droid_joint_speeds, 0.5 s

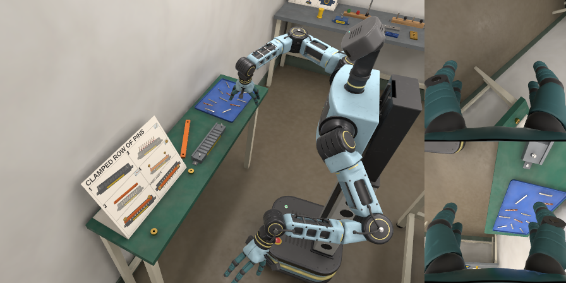R joints 98 33 -101 96 88 -97 58, 485 -168 203, 2 -28 -96, 100 8 0, 112, tips 19 -66 131, 19 66 131, -19 66 131, -19 -66 131. L joints -53 29 49 125 27 -73 -136, 240 600 83, 23 50 -84, 50 68 54, 112, tips 19 66 131, 19 -66 131, -19 -66 131, -19 66 131. Torso joints 691. Base. Camera 200 1015 1134, 25 -65 -72, -93 -36 1

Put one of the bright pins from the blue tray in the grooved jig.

[-0.01, -0.01, 0.00, -0.02, 0.00, 0.00, -0.01, 0.00, 0.000, 0.000, 0.000, 0.000, 0.000, 0.000, 0.000, 0.000, 0.000, 0.000, 0.000, 0.000, 0.01, 0.01, -0.01, -0.01, 0.00, 0.00, 0.00, 0.00, 0.000, 0.000, 0.000, 0.000, 0.000, 0.000, 0.000, 0.000, 0.000, 0.000, 0.000, 0.000, 0.000, 0.083, 0.040, -0.076]
